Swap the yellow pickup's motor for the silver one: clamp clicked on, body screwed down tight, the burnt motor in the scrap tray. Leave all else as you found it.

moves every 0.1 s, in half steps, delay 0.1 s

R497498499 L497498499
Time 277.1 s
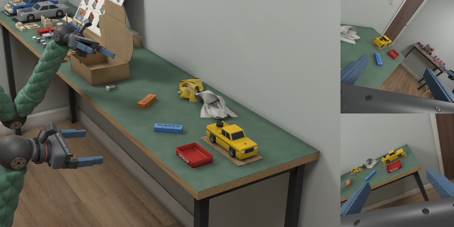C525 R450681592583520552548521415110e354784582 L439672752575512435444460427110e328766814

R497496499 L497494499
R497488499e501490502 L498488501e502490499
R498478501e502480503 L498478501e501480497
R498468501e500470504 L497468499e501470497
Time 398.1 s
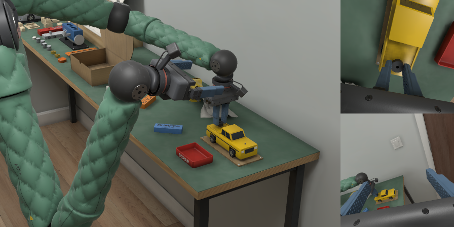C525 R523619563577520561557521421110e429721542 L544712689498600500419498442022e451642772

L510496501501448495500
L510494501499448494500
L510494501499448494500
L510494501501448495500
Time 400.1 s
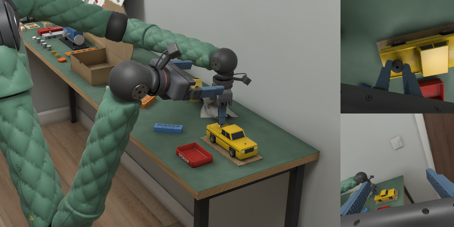C525 R523619563577520561557521421110e429721542 L545711689500600500508500400022e448650770

hold
L497490502
L497480502
L495472507500506500500
L494472513500512500500
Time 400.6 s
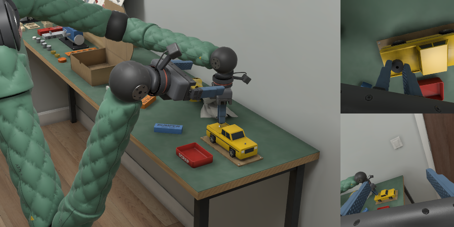C525 R523619563577520561557521421110e429721542 L545709689500600500508500400022e448650771

L491476519499520498500
L487482526499526498500
L484492532500530500500
L482500536500536500500
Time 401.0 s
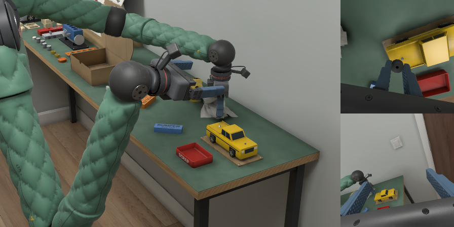C525 R523619563577520561557521421110e429721542 L543705693501600500494500400022e446646775

L483502538500538500500
L483502538499536498500
L483508535499536498500
L483518535499536498500
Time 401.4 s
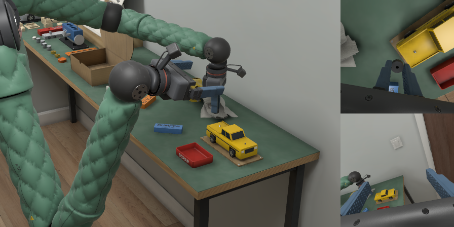C525 R523619563577520561557521421110e429721542 L540706701501600500467500405022e442644781

L483532535499536498500
L483546535499534498500
L487558529500528500500
L488562523502522499500
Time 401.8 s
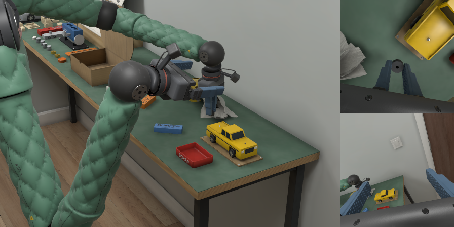C525 R523619563577520561557521421110e429721542 L537713708502600499444500417022e436644786

L491556517502516499500
L495540507499508498500
L497524502
L497510502
